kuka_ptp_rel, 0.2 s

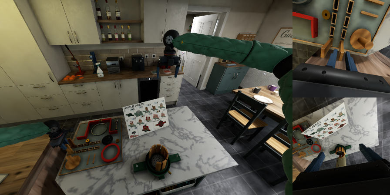R joints 108 46 -93 103 -76 97 -122, 760 -206 572, 0 0 -100, 0 -100 0, 110. L joints 91 75 -121 109 79 -61 -47, 620 535 118, 0 0 -100, -99 -11 0, 26. Torso joints 906. Base. Camera 152 -6 824, 82 -9 -56, -10 -99 0

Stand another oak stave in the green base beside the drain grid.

L: GRIP(0.0)
